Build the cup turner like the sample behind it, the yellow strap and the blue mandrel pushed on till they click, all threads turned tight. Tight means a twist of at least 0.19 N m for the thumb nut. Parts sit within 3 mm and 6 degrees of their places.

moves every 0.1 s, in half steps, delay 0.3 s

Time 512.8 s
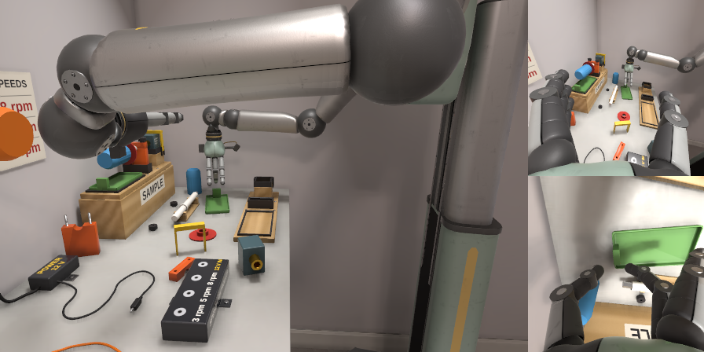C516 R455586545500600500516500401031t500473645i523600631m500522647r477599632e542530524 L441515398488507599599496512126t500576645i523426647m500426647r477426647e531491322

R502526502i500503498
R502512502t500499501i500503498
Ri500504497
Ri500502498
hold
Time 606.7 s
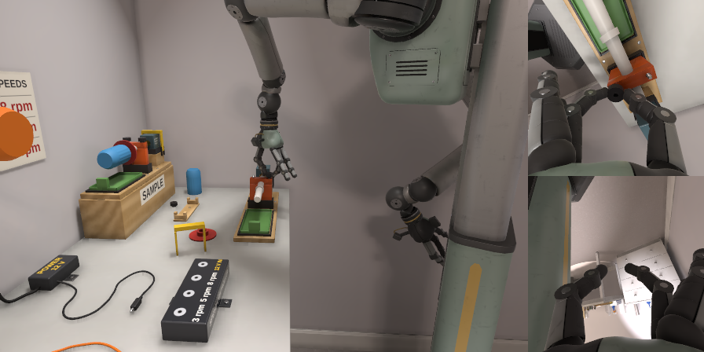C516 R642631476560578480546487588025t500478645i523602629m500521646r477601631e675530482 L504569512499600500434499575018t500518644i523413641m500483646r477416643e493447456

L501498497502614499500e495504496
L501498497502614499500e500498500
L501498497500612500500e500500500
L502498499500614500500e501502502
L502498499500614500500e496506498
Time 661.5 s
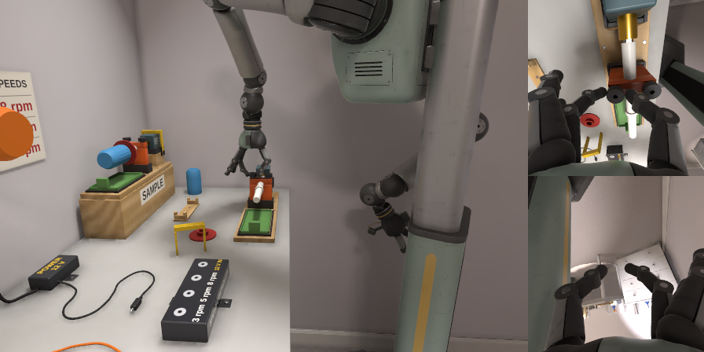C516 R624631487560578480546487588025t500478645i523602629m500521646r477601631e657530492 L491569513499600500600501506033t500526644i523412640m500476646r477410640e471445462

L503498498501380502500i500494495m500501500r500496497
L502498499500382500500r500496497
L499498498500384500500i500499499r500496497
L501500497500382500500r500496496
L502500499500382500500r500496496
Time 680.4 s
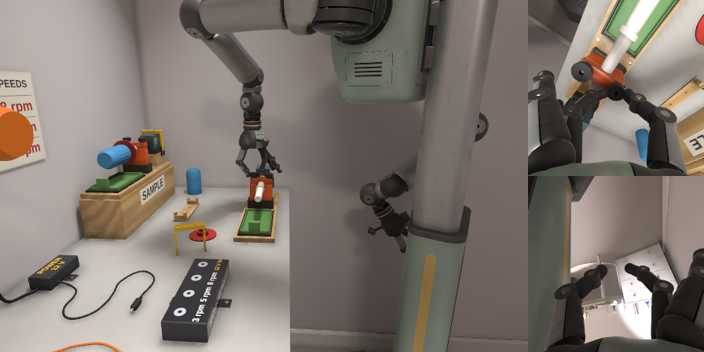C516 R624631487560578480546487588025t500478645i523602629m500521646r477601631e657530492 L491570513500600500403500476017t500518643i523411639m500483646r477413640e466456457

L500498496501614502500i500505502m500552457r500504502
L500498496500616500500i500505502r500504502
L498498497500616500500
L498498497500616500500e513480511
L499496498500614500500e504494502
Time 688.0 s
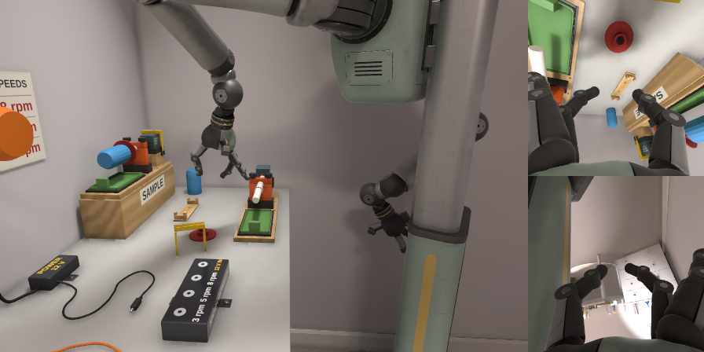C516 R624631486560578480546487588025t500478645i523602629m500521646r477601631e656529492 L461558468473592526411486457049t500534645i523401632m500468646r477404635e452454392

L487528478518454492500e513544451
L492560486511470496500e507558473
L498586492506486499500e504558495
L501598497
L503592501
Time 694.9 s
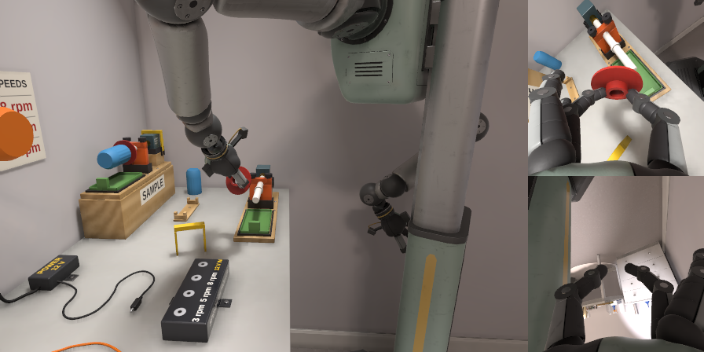C516 R624631486560578480546487588025t500478645i523602629m500521646r477601631e657530492 L482561458519564575578537449027t500524644i523421645m500480646r477422645e479470343

L533506497515464463500
L532510500516466465500
L527530507513472471500
L521552516510478478500
L513562522506488487500
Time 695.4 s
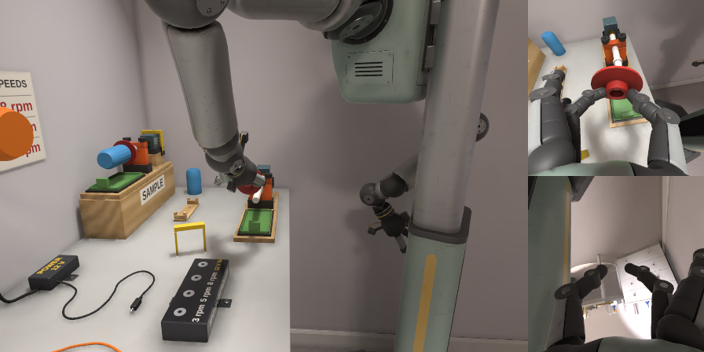C516 R624631486560578480546487588025t500478645i523602629m500521646r477601631e657530492 L490563457511546588598511482027t500524644i523421645m500480646r477422645e481473342

L506560522
L502550520
L502538515
L502520508
L504506502
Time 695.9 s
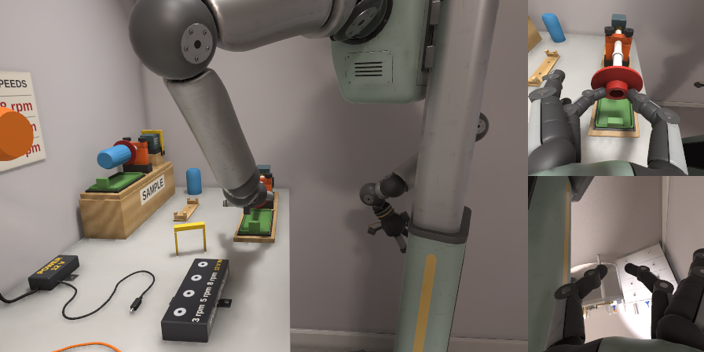C516 R624631486560578480546487588025t500478645i523602629m500521646r477601631e657530492 L493578462507541591600501492027t500524644i523421645m500480646r477422645e475487352

hold
hold
L503500510
L503500517502502499500
L502500520
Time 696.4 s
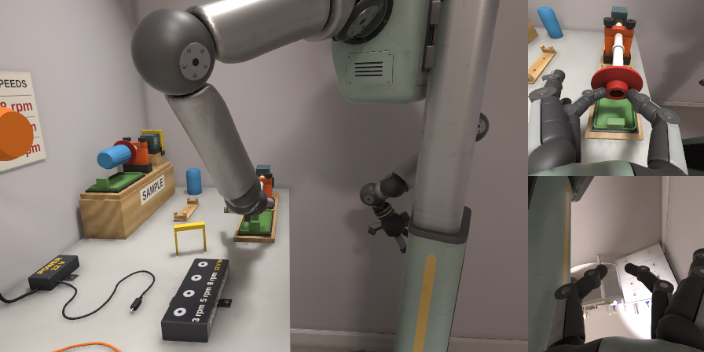C516 R624631486560578480546487588025t500478645i523602629m500521646r477601631e657530492 L493580463507541591600501492027t500524644i523421645m500480646r477422645e474489354

L501498518e490504515
L502498515
L504498514
hold
hold
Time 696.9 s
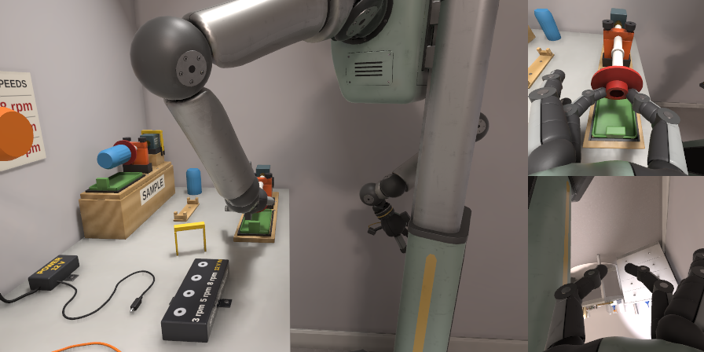C516 R624631486560578480546487588025t500478645i523602629m500521646r477601631e656530492 L493580467508540591600501491027t500524644i523421645m500480646r477422645e472491357

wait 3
L501500502
hold
hold
L502500499
hold
L502500503
L503498517
L505498532
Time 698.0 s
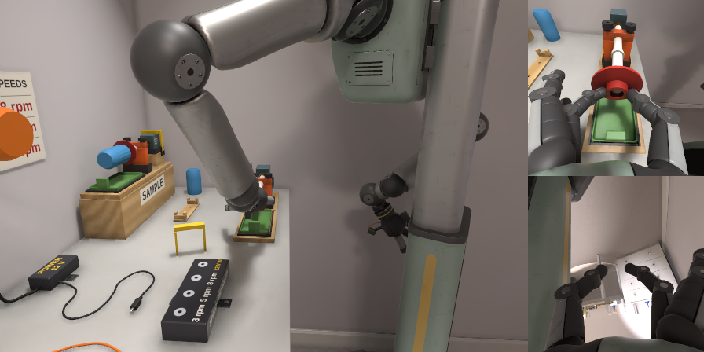C516 R624631486560578480546487588025t500478645i523602629m500521646r477601631e656530492 L493581468508540591600501491027t500524644i523421645m500480646r477422645e472492358

L505498548
L506498557
L506498561
L506498557
L506498545e486514536
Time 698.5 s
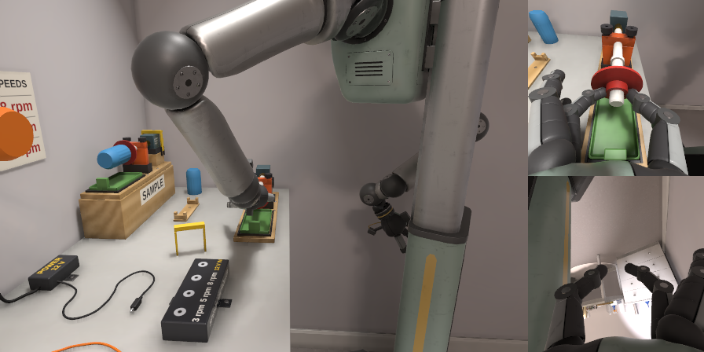C516 R624631486560578480546487588025t500478645i523602629m500521646r477601631e656530492 L494581477508540591600501491027t500524644i523421645m500480646r477422645e470496364

L504498530
L503498517t500478492i500501500m500529488
hold
L501498502500500500500
hold
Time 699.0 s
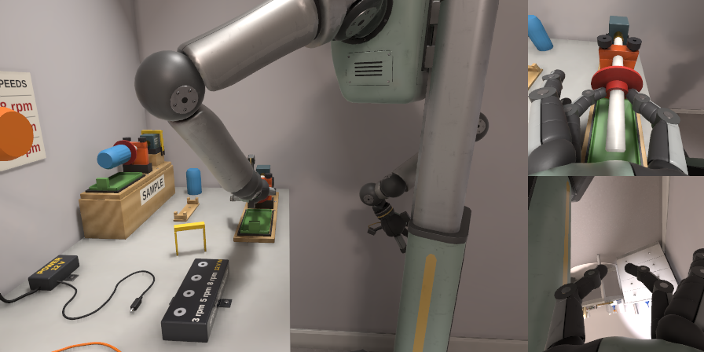C516 R624631486560578480546487588025t500478645i523602629m500521646r477601631e656530492 L495580488508540591600501491027t500524644i523422645m500480646r477422645e467500371

Lt500484494m500523491
Lt500495499m500508498
Lt500501500m500500501
Lm500499500
Lt500501500
Lm500499500
L503498501t500503500i500498499m500497500r500498499
L502488496t500507500i500491495m500491500r500491495
L501478490t500509500i500484491m500489500r500486493
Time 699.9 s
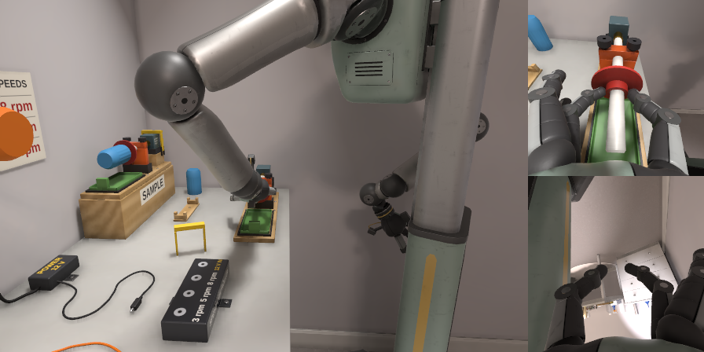C516 R624631486560578480546487588025t500478645i523602629m500521646r477601631e656530492 L495580488508540591600501491031t500526645i523423645m500477646r477422645e467499371

L500464479t500506500i500483490m500493500r500482489
L499450470t500502500m500498500r500486491
L500444468i500491493r500489492
L501446469i500493494
L501458478r500496497
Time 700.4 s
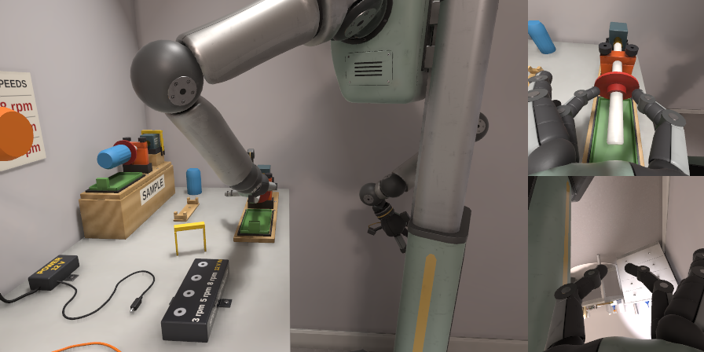C516 R624631486560577480546487588025t500478645i523602629m500521646r477601631e656530492 L494573484508540591600501491048t500533645i523405635m500468647r477405635e468494365

L501470486
L501484495i500498499
L502494499
Lr500499499
hold
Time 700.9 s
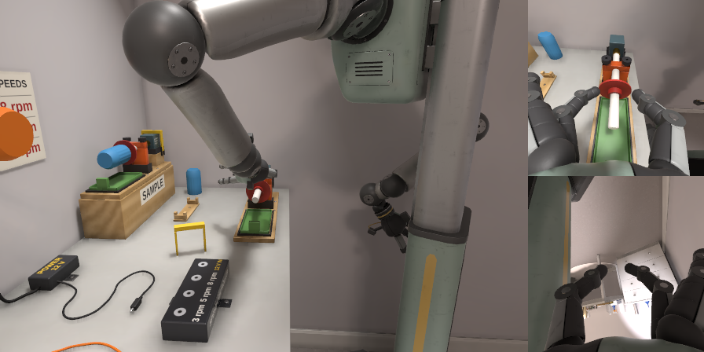C516 R624631486560578480546487588025t500478645i523602629m500521646r477601631e656530492 L494563478508540591600501491047t500533645i523398629m500468647r477398630e471486357

hold
Lt500506502i500504503m500494502r500502502
Lt500520504i500513509m500481503r500511508
Lt500534502i500521514m500467502r500520513
Lt500533499i500523513m500466498r500521512
Lt500527496i500517509m500477497r500517508
Lm500487497r500510504
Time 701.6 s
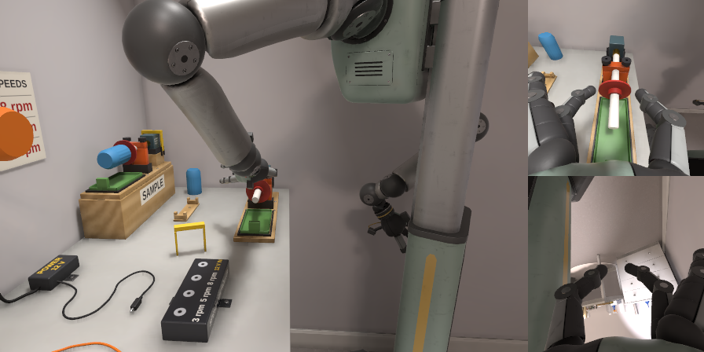C516 R624631486560578480546487588025t500478645i523602629m500521646r477601631e656530492 L494563478508540591600501491093t500555649i523412640m500444650r477413640e471486357

Lr500505502
hold
L502496499t500500499i500503501m500501500r500503501
L502482499t500495500i500506500m500505500r500506500
L499466503499502503500t500492500i500509500m500509500r500509500
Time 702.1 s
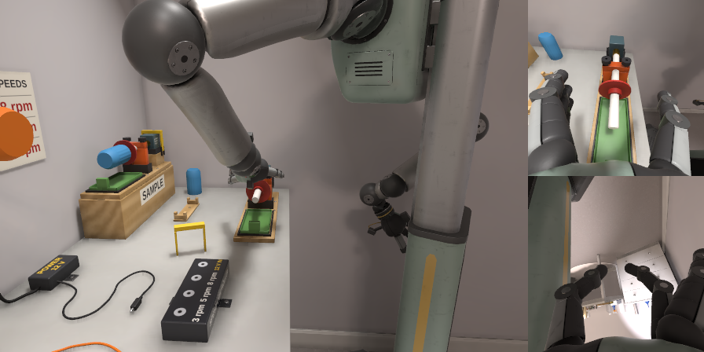C516 R624631486560578480546487588025t500478645i523602629m500521646r477601631e656530492 L494563478508540591600501491126t500575645i523425646m500426647r477426646e471486357

L488462519497506518500t500490500i500510500m500510500r500511500e491478501
L475468536494512534500t500490500i500510500m500510500r500511500e481482518
L467480547493516543500t500492500i500510500m500510500r500511500e474490531
L460492551493518548500t500493500i500511500m500510500r500511500
L460498554493518551500t500494500i500511500m500510500r500511500
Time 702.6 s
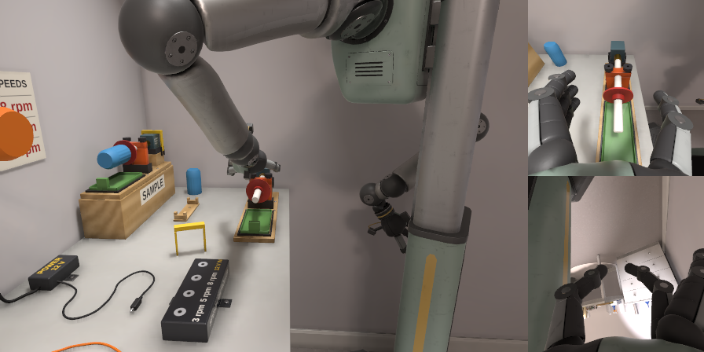C516 R624631486560578480546487588025t500478645i523602629m500521646r477601631e657530492 L490556483506544590597517485106t500563645i523439647m500439647r477440647e469482357

L460498554491518552500t500494500i500504500m500509500r500505500
L460498551491520552500t500493500i500504500m500504500r500504500
L461498553491522552500t500492500i500503500m500503500
L460498554490522550500t500498500r500504500e469488562
L460498554487522549500t500502500i500501500m500500499r500501500
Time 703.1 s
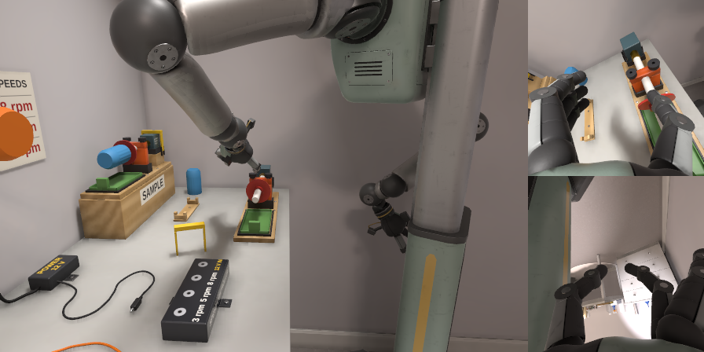C516 R624631486560578480546487588025t500478645i523602629m500521646r477601631e656530492 L478556497500552585575557466085t500554646i523450647m500451647r477451647e462482369

L460498551486522548500t500500499i500501500m500501500
L463498552488524547500t500498499i500500499m500500499
L461498553486524548500t500489500i500505500m500505500r500505500
L460498551486524548500t500498500i500501500m500501500r500499500e480474569
L459496552485526546500t500498500r500499500
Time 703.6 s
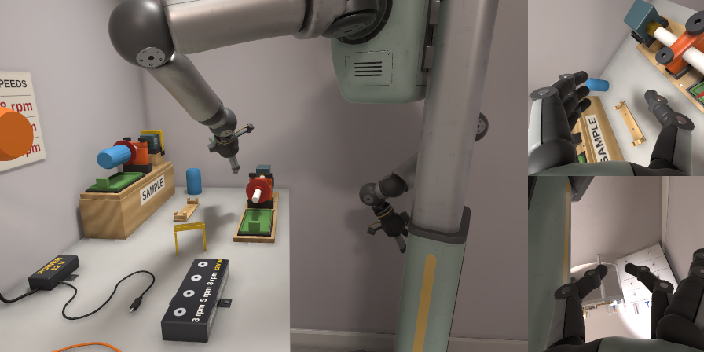C516 R624631487560578480546487588025t500478645i523602629m500521646r477601631e657530492 L468556510493559581539576448082t500552645i523452647m500452647r477453647e454479386

L461498553484528544500m500498500
L463500552481528543500
L462498550481528543500e495466579
L460496551481528543500
L459498552483528542500
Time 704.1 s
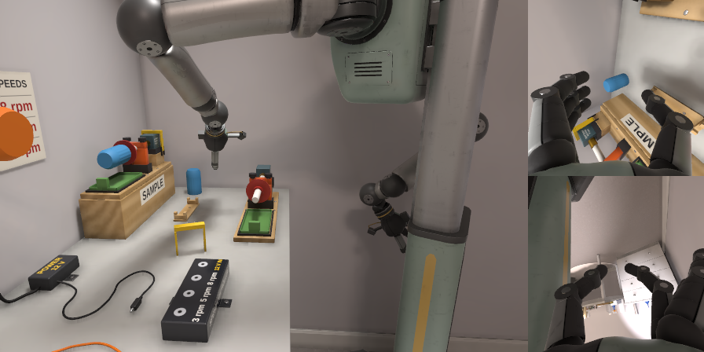C516 R624631487560578480546487588025t500478645i523602629m500521646r477601631e657530492 L456556525486566574490573433077t500548645i523454647m500453647r477453647e451472405

L460500551480530542500
L460498551479530540500
L460496554479532540500e516470583
L460500551478532538500e522472585
L460498551476532538500
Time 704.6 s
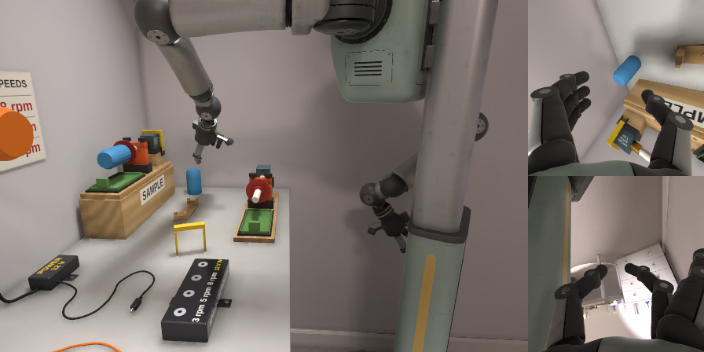C516 R624631487560578480546487588025t500478645i523602629m500521646r477601631e657530492 L445555539479571567446548431078t500548645i523454647m500453646r477453647e452465425

L460500551476532538500e529496578
L463516547478530534500e529518569
L467536543481528530500e533542564
L480564526489518520500e526564545
L492582510496506509500
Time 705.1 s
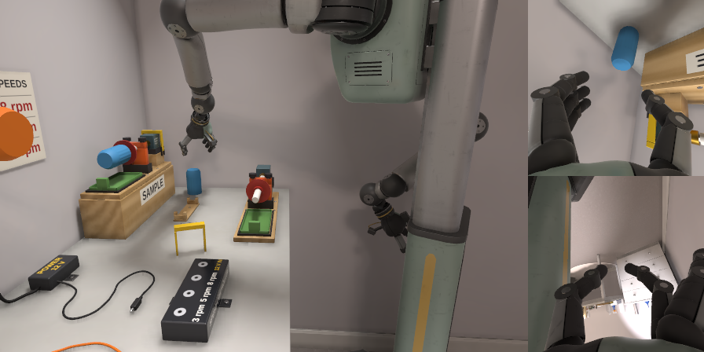C516 R624631487560578480546487588025t500478645i523602629m500521646r477601631e657530492 L433557553472577558417510446078t500548645i523454647m500453646r477453647e459462446

L499572498
L501546497501500502500
L502522496
hold
hold
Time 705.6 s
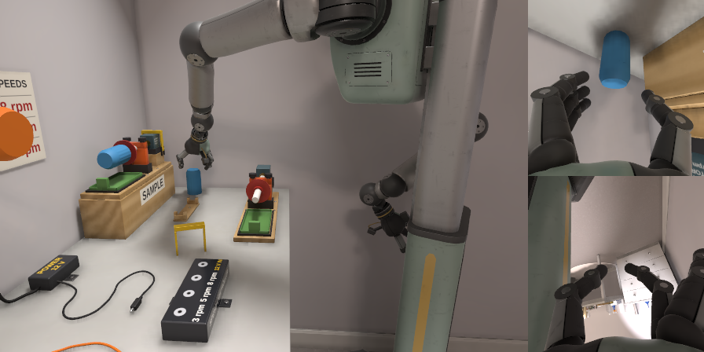C516 R624631487560578480546487588025t500478645i523602629m500521646r477601631e657530492 L430574557469577556412499453078t500548645i523454647m500453646r477453647e465476454

L501498497
hold
hold
hold
L500496496
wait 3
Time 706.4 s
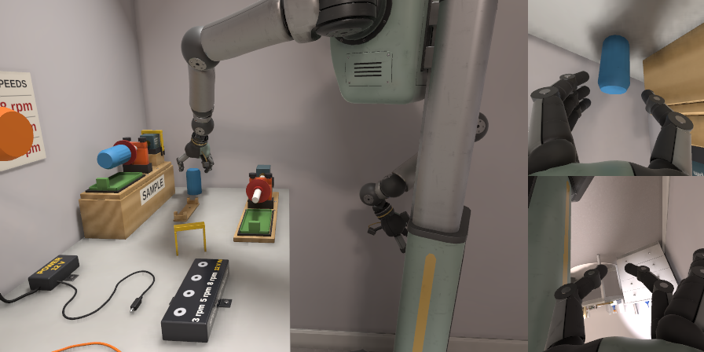C516 R624631487560578480546487588025t500478645i523602629m500521646r477601631e657530492 L430575557469577556412499453078t500548645i523454647m500453646r477453647e465477454

L502506503
L501514509
L501518513502500499500
L498518513503500501500
L499520510
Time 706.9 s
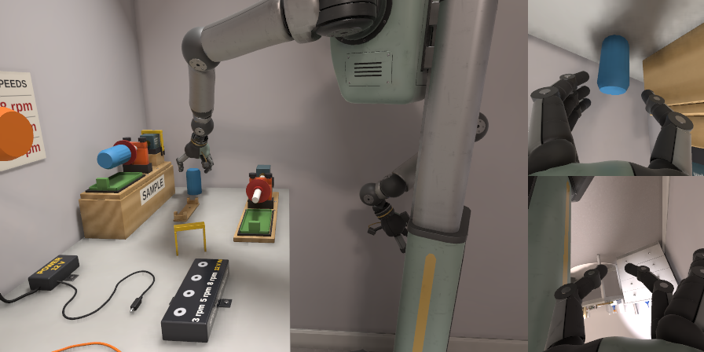C516 R624631487560578480546487588025t500478645i523602629m500521646r477601631e657530492 L430577558469577556412499453078t500548645i523454647m500453646r477453647e466479455

L499520505
L498522504
L497522506
L497520506
L499518505
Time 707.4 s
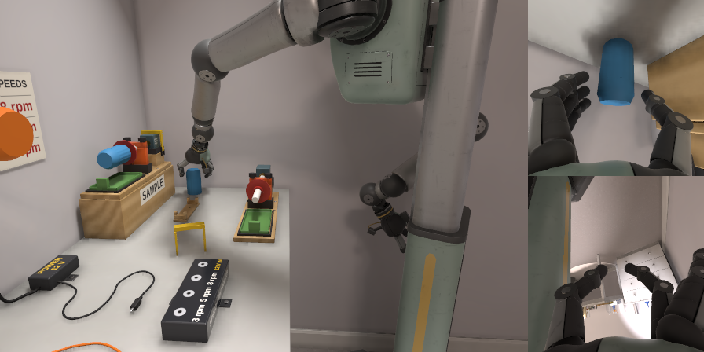C516 R624631487560578480546487588025t500478645i523602629m500521646r477601631e657530492 L429582561469576557412499453078t500548645i523454647m500453646r477453647e470485459

L498510501
hold
hold
hold
Lt500497500i500503500m500504500r500503500
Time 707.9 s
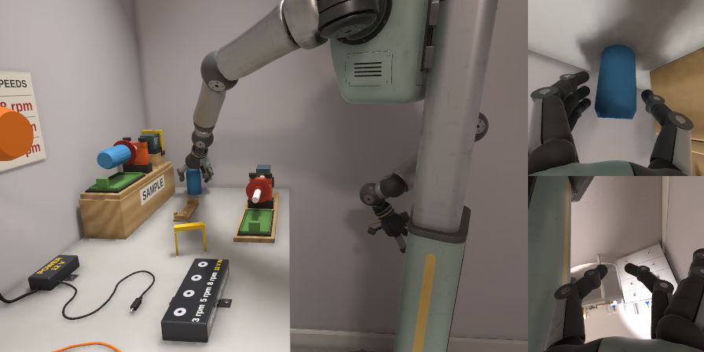C516 R624631487560578480546487588025t500478645i523602629m500521646r477601631e657530492 L429586562469576557412499453078t500548645i523454647m500453646r477453647e474490462

Lt500495500i500505500m500505500r500505500
Lm500505500
Li500505500m500505500r500505500
Lt500496500i500505500m500505500r500505500
Lt500496500i500505500m500505500r500505500
Lt500496500i500505500m500505500r500505500
Lt500495500i500505500m500505500r500505500
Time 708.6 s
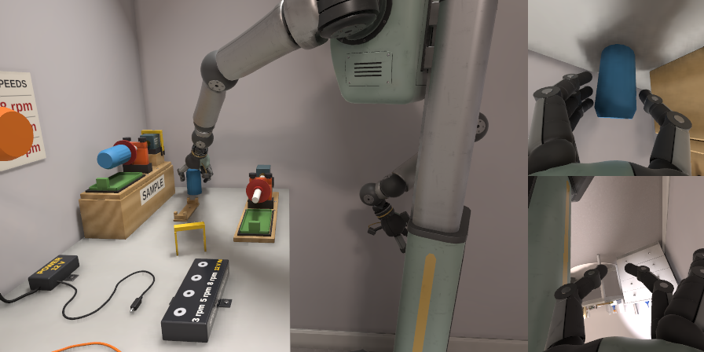C516 R624631487560578480546487588025t500478645i523602629m500521646r477601631e657530492 L429586562469576557412499453066t500544645i523460647m500460646r477459647e474490461

Lt500495500i500505500m500505500r500505500
Lt500495500i500505500m500505500r500505500
Lt500495500i500505500m500505500r500505500
L501494497t500500499i500505500m500499500r500505500
L501474497t500501500i500505500r500505500
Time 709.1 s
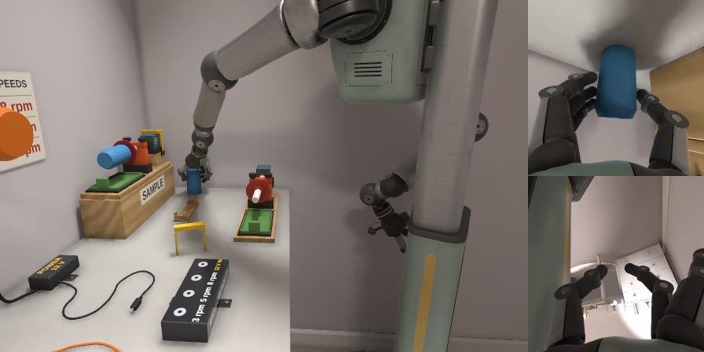C516 R624631487560578480546487588025t500478645i523602629m500521646r477601631e657530492 L429586562469576557412499453055t500538645i523466647m500465647r477466647e474490461

L501448497i500501500r500505500
L501412497i500499500r500505500
L501386497t500492499i500504499m500504499r500503499
L499370498t500475494i500514497m500513498r500511497
L503372494501498497500t500461485i500522494m500522495r500518494
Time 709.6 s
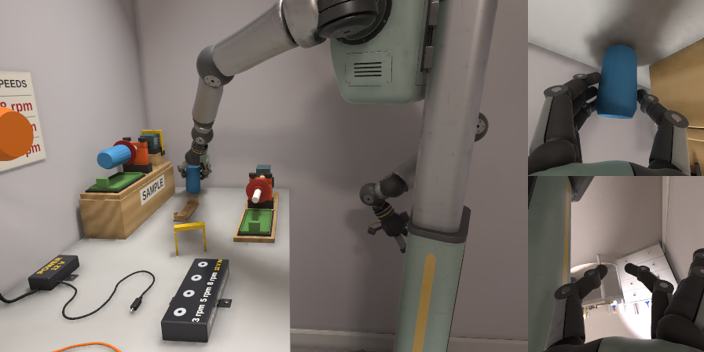C516 R624631487560578480546487588025t500478645i523602629m500521646r477601631e657530492 L429579562469576557412499453056t500539645i523471647m500465647r477472647e469481458

L512384477503490489500t500502501i500499501m500499501r500499501
L524402454504480479500t500510504i500495502m500496502r500496502
L534444427506468466500t500513506i500496503m500496502r500497503e466464430
L541480411508460458500t500501502i500503501m500504500
L545500404509456453500t500497501
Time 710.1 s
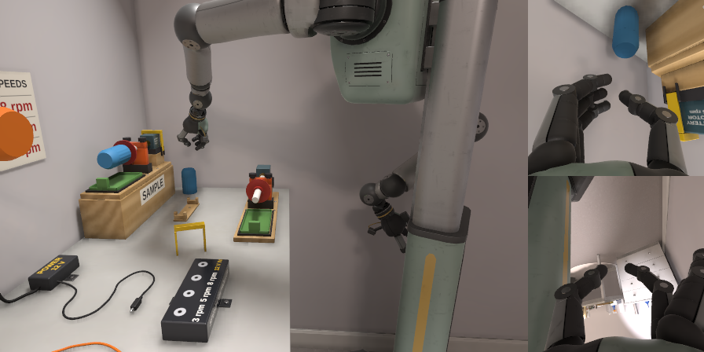C516 R624631487560578480546487588025t500478645i523602629m500521646r477601631e657530492 L430547559470577556415505448023t500517641i523482645m500476645r477483645e459461447

L547504403509454453500i500505500m500504500r500504500
L547506403509456453500t500496500i500505500m500504500r500504500
L547506403509456453500t500495500i500505500m500504500r500504500e484518402
L551508401509456453500i500505500m500504500r500504500
L551508401509456453500t500496500i500505500m500504500r500504500
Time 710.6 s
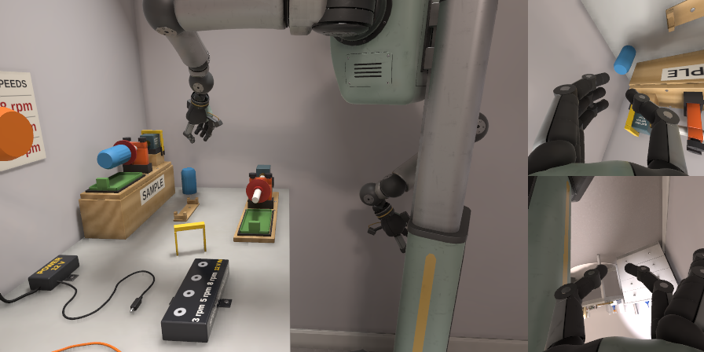C516 R624631487560578480546487588025t500478645i523602629m500521646r477601631e657530492 L442543535480582554448538423028t500523645i523483647m500478646r477483646e451463422

L551508401509456453500t500496500i500505500m500504500r500504500
L550506403509456453500t500496500i500505500m500504500r500504500
L553508401509456453500t500496500i500505500m500504500r500505500e523516389
L554506403509456453500t500496500i500505500m500504500r500505500
L556506402509456453500t500496500m500504500r500505500
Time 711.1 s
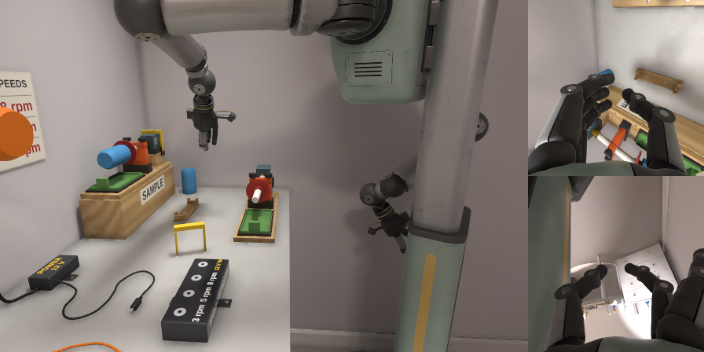C516 R624631486560578480546487588025t500478645i523602629m500521646r477601631e657530492 L455545509494582557504557418016t500517645i523490647m500483646r477489646e452469392

L555506405509456453500t500496500m500504500
L557506404509456453500t500496500m500504500
L557506404510456454500t500496500m500504500
L558506406510456454500t500496500m500504500
L558506406509456453500t500496500m500504500
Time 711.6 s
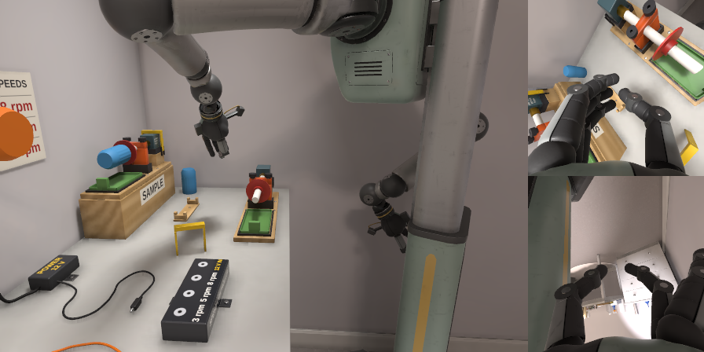C516 R624631486560578480546487588025t500478645i523602629m500521646r477601631e656530492 L470547482503577564560549437005t500512645i523496647m500489646r477495647e464472361

L561506406509456453500t500497499i500502499m500501500r500501500
L559508412510458454500t500482490i500510495m500509496r500510495
Re502500499 L552528427509462460500t500470479i500517491m500517491r500518491e575470449
R501500502 L541552448508470470500t500467476i500518490m500520490r500518490
L525568479505482481500t500477483i500509495m500518491r500509495
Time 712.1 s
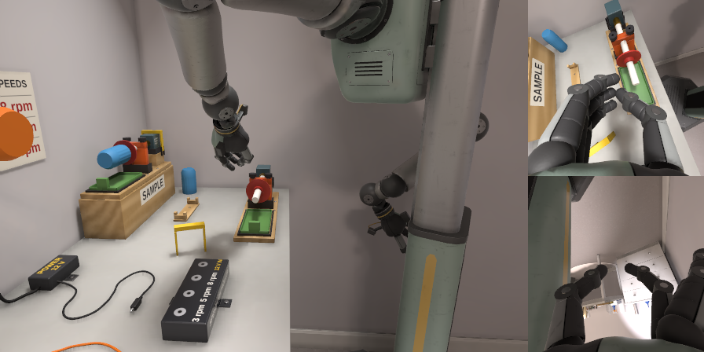C516 R624631486560578480546487588025t500478645i523602629m500521646r477601631e656530492 L485549456507568573595519474000t500508645i523497646m500493647r477496646e489464335

L509576504t500487490i500499501m500518492r500499501
L501580518t500497497i500493505m500516494r500493505
L499576519500500500500t500502501i500490506m500513496r500490506
L503566517t500509504i500489506m500508498r500489506
L505550513t500511505i500489505m500507499r500489505
